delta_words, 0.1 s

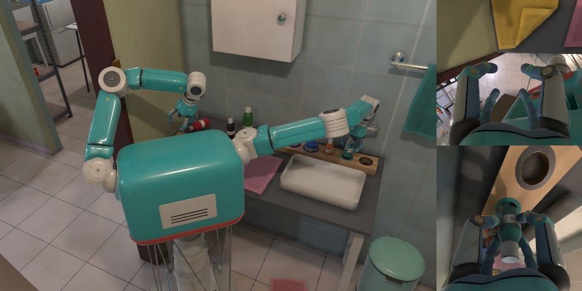R 553 936 1237, -20 98 -5, -65 -17 -74, 29, tips 0 -22 123, 24 0 122, 0 20 122, -19 0 122. L -178 745 1190, -38 89 25, 91 31 26, 56, tips 0 34 123, 35 0 123, 0 -35 123, -35 0 123. Base. Camera 1020, -2 59 81, 100 3 0

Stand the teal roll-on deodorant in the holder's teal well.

R left 1 down 9 away 1 close 15t501519490i474497486m504478488r520497489 L right 0 open 1t500500500i500500500m500500500r500500500 B500500500
